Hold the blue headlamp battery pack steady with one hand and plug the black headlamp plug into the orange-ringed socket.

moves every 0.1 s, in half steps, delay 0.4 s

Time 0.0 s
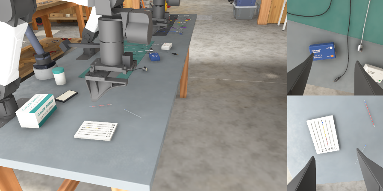C530 R468572387497600501525500597075 L504574531498600500524500597075

hold
L513506502500506498500
L533516504497514494460
L562526506494526491460
L585536508491540485469
L602542509492548481500
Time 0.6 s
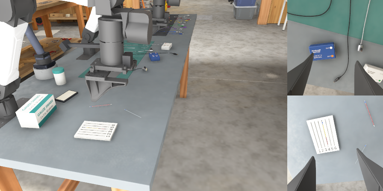C530 R468572387497600501525500597075 L505574531498600500525500597075

L602544511494550481500
L595540508497546482500
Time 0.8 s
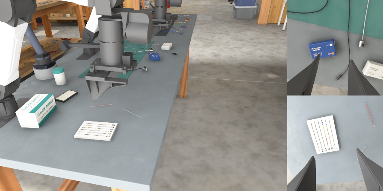C530 R468572387497600501525500597075 L508576531501600499531501595042

L580534505497538484500
L562526502498528488500
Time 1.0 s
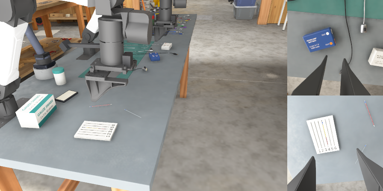C530 R468572387497600501525500597075 L518580532506600495545502589022

L541520502499518494500
L521514502500510498500
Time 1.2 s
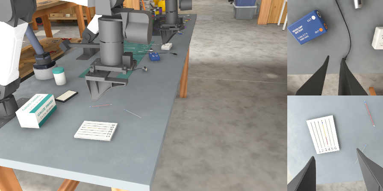C530 R468572387497600501525500597075 L528584533512599492560499580022

L508508500
L502504500500502500500
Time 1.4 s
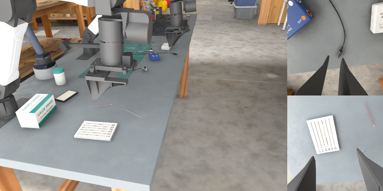C530 R468572387497600501525500597075 L535587533516598489569497572022

hold
hold
